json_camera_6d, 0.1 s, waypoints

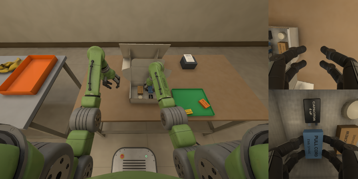R 135 -9 850, 0 47 88, -100 -1 1, 34, tips 19 -25 146, 18 25 146, -18 25 146, -18 -25 146. L -143 -31 712, 17 56 81, -98 10 14, 30, tips 19 23 147, 18 -23 147, -18 -23 146, -18 23 146. Base. Head 0 55. Camera 737, 0 -57 -82
{"right": {"position": [0.135, -0.009, 0.850], "rotation": [-0.009, 0.882, -0.471, -1.000, -0.007, 0.005], "gripper": 0.034, "thumb": [0.019, -0.025, 0.146], "index": [0.018, 0.025, 0.146], "middle": [-0.018, 0.025, 0.146], "ring": [-0.018, -0.025, 0.146]}, "left": {"position": [-0.143, -0.031, 0.712], "rotation": [0.002, 0.824, -0.567, -0.985, 0.100, 0.142], "gripper": 0.030, "thumb": [0.019, 0.023, 0.147], "index": [0.018, -0.023, 0.147], "middle": [-0.018, -0.023, 0.146], "ring": [-0.018, 0.023, 0.146]}, "base": [0.000, 0.000, 0.000], "head": [0.000, 0.961]}

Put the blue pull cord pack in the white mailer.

{"right": {"position": [0.135, 0.002, 0.865], "rotation": [-0.015, 0.885, -0.465, -1.000, -0.013, 0.008], "gripper": 0.019, "thumb": [0.019, -0.013, 0.142], "index": [0.019, 0.009, 0.141], "middle": [-0.018, 0.008, 0.141], "ring": [-0.018, -0.007, 0.141]}, "left": {"position": [-0.143, -0.031, 0.712], "rotation": [0.003, 0.823, -0.568, -0.984, 0.103, 0.145], "gripper": 0.031, "thumb": [0.019, 0.023, 0.147], "index": [0.018, -0.023, 0.146], "middle": [-0.018, -0.024, 0.146], "ring": [-0.018, 0.024, 0.146]}, "base": [0.000, 0.000, 0.000], "head": [0.001, 0.961]}
